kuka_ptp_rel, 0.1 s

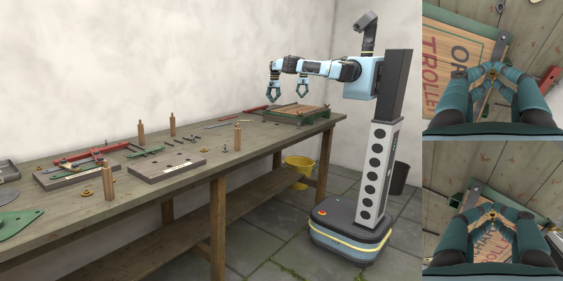R joints 93 40 -92 90 -88 90 21, 517 -174 953, 0 0 -100, -87 -49 0, 0, tips 19 -8 130, 19 7 131, -19 7 131, -19 -7 131. L joints 97 28 -99 75 -82 86 64, 557 141 953, 0 1 -100, 95 31 0, 0, tips 19 8 131, 19 -7 131, -19 -8 131, -19 7 131. Torso joints 676. Base. Camera -522 1774 1262, 69 -66 -30, -70 -72 0

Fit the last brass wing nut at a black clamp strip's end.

R: PTP_REL {A1 0.03, A2 0.05, A3 0.01, A4 0.14, A5 0.00, A6 0.02, A7 0.09}
L: PTP_REL {A1 0.04, A2 0.10, A3 0.01, A4 0.18, A5 -0.01, A6 -0.01, A7 0.08}
SET_base({forward -0.1, left -1.4, turn_left 0.01})
